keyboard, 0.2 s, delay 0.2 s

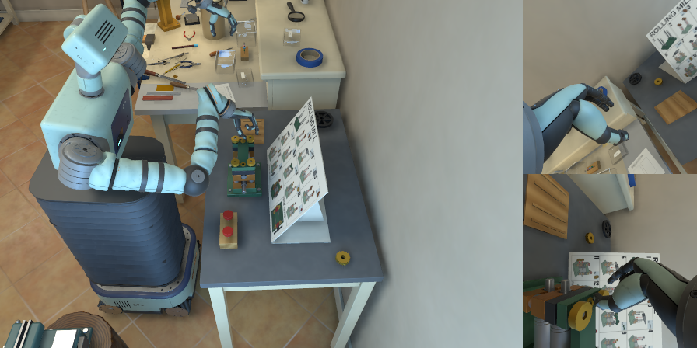R -40 947 1007, 30 85 -42, 82 -1 58, 16, tips 20 23 103, 12 66 105, 6 36 62. L -137 732 1312, 0 100 0, -99 0 -14, 48, tips 13 -9 104, 17 -69 106, 4 -70 105. Base. Camera 1113, 0 75 66, 100 0 0

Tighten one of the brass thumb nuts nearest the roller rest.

R> s1 z14 thumb 7 16 3 index 0 -1 1 L> s1
